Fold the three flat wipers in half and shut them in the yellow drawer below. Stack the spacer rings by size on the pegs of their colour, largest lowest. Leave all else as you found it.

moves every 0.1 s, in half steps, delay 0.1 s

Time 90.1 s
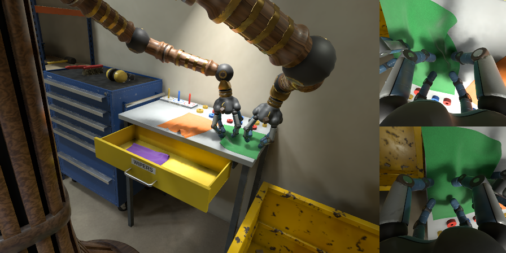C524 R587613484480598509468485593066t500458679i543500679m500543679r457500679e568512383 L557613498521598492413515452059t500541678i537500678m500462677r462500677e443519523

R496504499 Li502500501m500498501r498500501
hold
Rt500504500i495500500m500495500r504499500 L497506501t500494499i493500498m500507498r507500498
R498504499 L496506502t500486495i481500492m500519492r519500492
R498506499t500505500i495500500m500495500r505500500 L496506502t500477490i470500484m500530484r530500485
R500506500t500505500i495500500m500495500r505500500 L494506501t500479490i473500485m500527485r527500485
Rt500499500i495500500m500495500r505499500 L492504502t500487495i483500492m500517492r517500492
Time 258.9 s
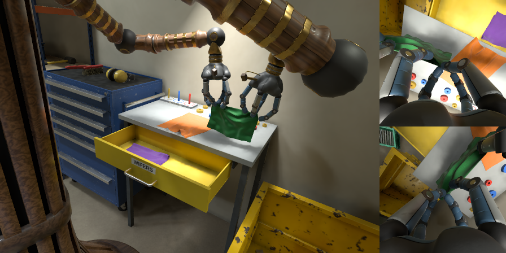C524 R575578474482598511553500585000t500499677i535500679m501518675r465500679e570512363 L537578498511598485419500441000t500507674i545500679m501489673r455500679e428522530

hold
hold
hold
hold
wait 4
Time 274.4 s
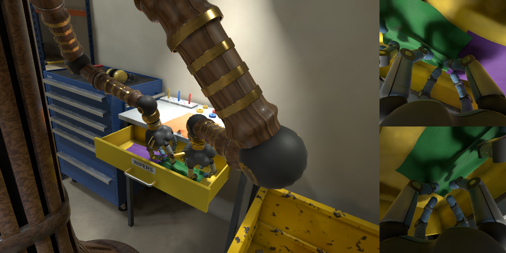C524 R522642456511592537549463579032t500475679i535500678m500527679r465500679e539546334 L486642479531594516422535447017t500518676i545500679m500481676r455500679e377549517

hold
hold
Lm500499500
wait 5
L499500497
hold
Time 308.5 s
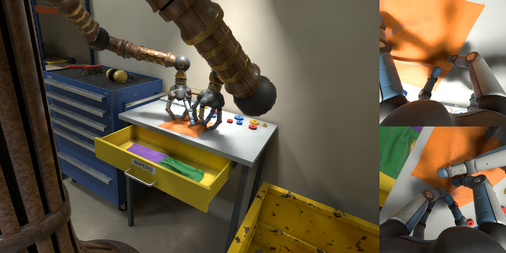C524 R527607508484598513563500578000t500498678i545500679m500517676r456500679e546537395 L496614539501600499413500451025t500528679i646500658m500483679r354500658e393523540

L498500499t500481489i492500506r508500506
L499500497i492500506m500515489r508500506
L499502497i492500506r508500506
L499504497t500489493i492500505r508500505
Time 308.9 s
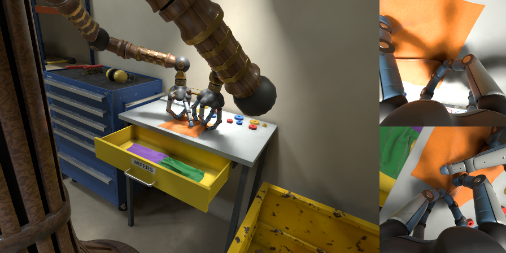C524 R527607508484598513563500578000t500498678i545500679m500517676r456500679e546537395 L495615539501600499413500451000t500514672i636500665m500501668r364500665e392523540

L499504497t500486492i492500505m500516488r508500505
L499504497t500484492i492500505m500517489r508500505
L499504497t500483491i492500505m500518488r508500505
Lt500482490i492500504m500519487r508500504
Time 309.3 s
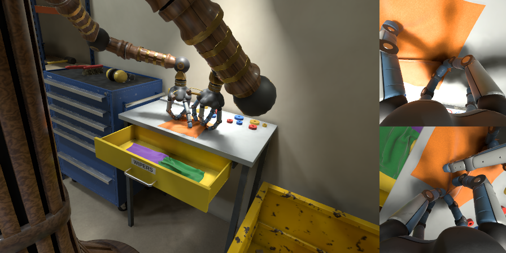C524 R527607508484598513563500578000t500498678i545500679m500517676r456500679e546537395 L495616539501600499413500451000t500515674i627500672m500502669r373500672e393523540

L501504498t500481489m500520485
Li496500502r504500502
Li496500502r504500501
Lm500521484r503500501
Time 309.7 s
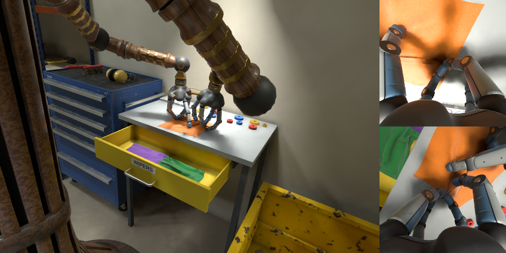C524 R527607508484598513563500578000t500498678i545500679m500517676r456500679e546537395 L495615539500600498413500451000t500514676i619500676m500502671r381500676e393523540

L499504497
Lt500481488
hold
hold
L498504496
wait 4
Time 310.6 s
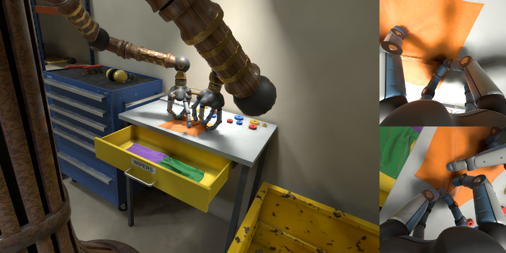C524 R527607508484598513563500578000t500498678i545500679m500517676r456500679e546537395 L496615539501600499413500451000t500514676i616500677m500502671r384500677e393523540

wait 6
L498500496
R498496499 L498494496
R498492499 L498488496
R498492499 L497482498
R499492497 L497480498t500481487
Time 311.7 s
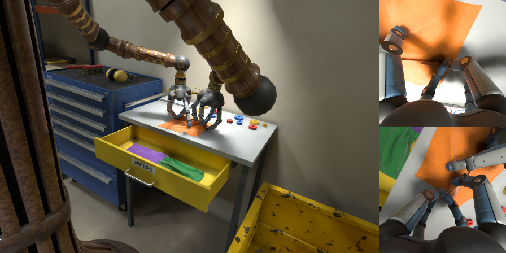C524 R527607508484598513563500578000t500498678i545500679m500517676r456500679e546537395 L495614538501600499413500451000t500514676i616500677m500502672r384500677e392523540

R499492497 L498480496498498499500t500503502i530500480m500490507r470500481
L499486497t500500503m500494509
L498494499t500499502
Lt500496501m500502503
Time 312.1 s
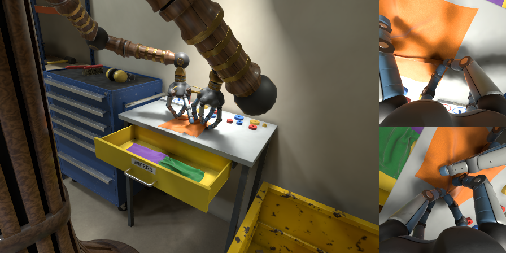C524 R527605508484598513563500578000t500498678i545500679m500517676r456500679e546537395 L495610538501600498413500450001t500515679i641500661m500495680r358500661e391522541

R499498497 L499498497t500496500m500501500
Lt500503500m500484501
L499496494t500511500m500483497
L498494492t500515500m500480498
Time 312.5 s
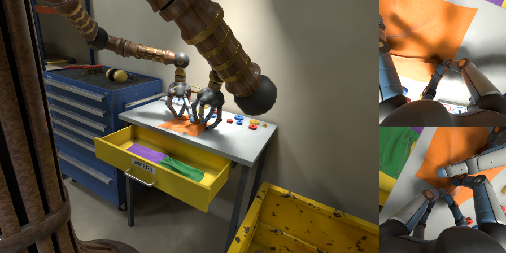C524 R527605509484598513563500578000t500498678i545500679m500517676r456500679e546537395 L495610538501600498413500450005t500515679i646500658m500490681r355500658e391522541

L497494491m500485499
L497494491502498501500
L497494491
L498496492
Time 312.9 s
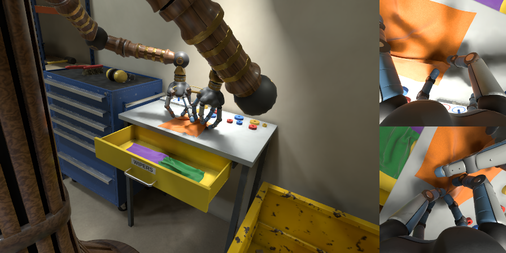C524 R527605508484598513563500578000t500498678i545500679m500517676r456500679e546537395 L494609537501600498414500449035t500528679i646500657m500473679r354500658e390522541

L497500493
L497502493
L499504494
L501506496
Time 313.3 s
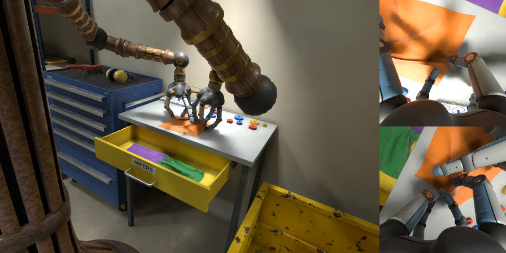C524 R527605508484598513563500578000t500498678i545500679m500517676r456500679e546537395 L494610536501600498414500449036t500528679i646500657m500472679r354500658e390523541

L499508497
L499508497
L499508497
L498506496
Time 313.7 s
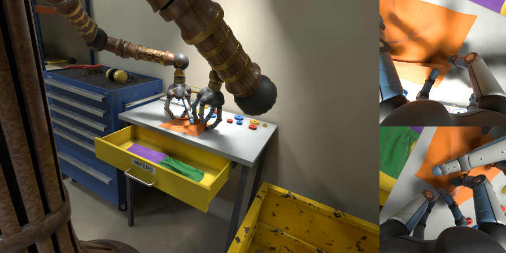C524 R527605508484598513563500578000t500498678i545500679m500517676r456500679e546537395 L494612536501600498414500449036t500528679i646500657m500472679r354500658e390524540

L498504496
hold
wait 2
L501500498
hold
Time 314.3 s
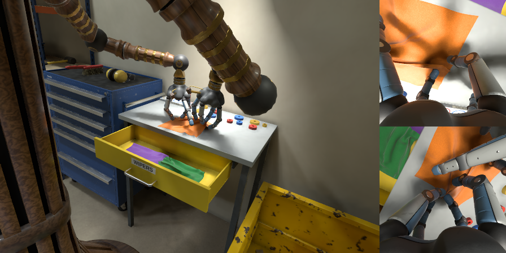C524 R527605508484598513563500578000t500498678i545500679m500517676r456500679e546537395 L494613535501600498414500449036t500528679i646500657m500472679r354500658e390524540

L499502497
hold
L498502499
hold
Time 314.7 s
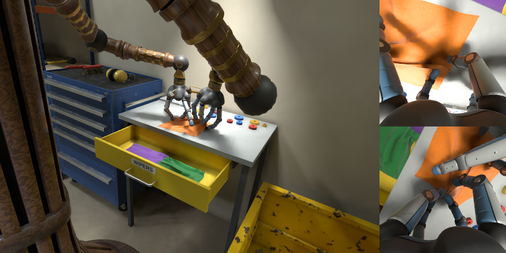C524 R527605508484598513563500578000t500498678i545500679m500517676r456500679e546537395 L494613535501600498414500449036t500528679i646500657m500472679r354500658e391525539

L499502497
hold
L499502497
hold
